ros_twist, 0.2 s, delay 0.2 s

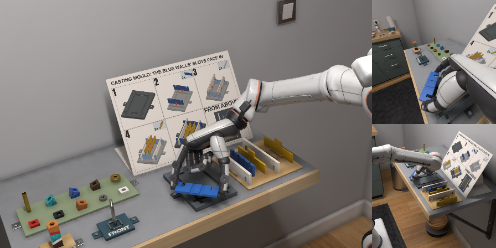R 475 259 56, -44 44 -78, 70 72 1, 75, tips 21 2 177, 22 134 179, 9 62 93, -14 57 84, -30 56 78. Camera -462 752 803, 79 -40 -47, -48 -87 -8

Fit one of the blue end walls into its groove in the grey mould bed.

twist: {linear: {x: 0.056, y: -0.016, z: 0.006}, angular: {x: -0.26, y: -0.57, z: 0.26}}
gripper: {position: 0.060}
thumb: {thumb_x: 0.000, thumb_y: 0.000, thumb_z: 0.000}
index: {index_x: 0.000, index_y: 0.000, index_z: 0.000}
middle: {middle_x: 0.000, middle_y: 0.000, middle_z: 0.000}
ring: {ring_x: 0.000, ring_y: 0.000, ring_z: 0.000}
little: {little_x: 0.000, little_y: 0.000, little_z: 0.000}
